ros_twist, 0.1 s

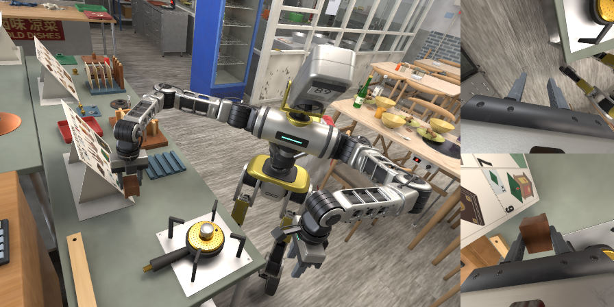R 415 -463 956, 1 0 -100, -71 70 -1, 47. L 515 101 1019, 0 0 -100, -94 -34 0, 42. Base. Camera 959 -19 1603, -80 -18 -58, -33 93 16

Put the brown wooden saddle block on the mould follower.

right_twist: {linear: {x: -0.214, y: -0.146, z: 0.051}, angular: {x: 0.02, y: 0.06, z: 0.13}}
right_gripper: {position: 0.037}
left_twist: {linear: {x: 0.000, y: 0.000, z: 0.000}, angular: {x: 0.00, y: 0.00, z: 0.00}}
left_gripper: {position: 0.042}
cmd_vel: {linear: {x: 0.000, y: 0.000}, angular: {z: 0.00}}
